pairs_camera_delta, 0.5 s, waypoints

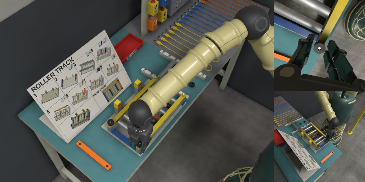R 12 206 1167, 0 58 82, 87 41 -29, 36. Base. Camera 1151, 0 -58 -82

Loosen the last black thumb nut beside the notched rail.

position x=+0 y=+0 z=+0 rotation rx=+0.0 ry=-1.8 rz=-2.6 grip=-22 | base forward=+0 left=+0 turn_left=+0.0
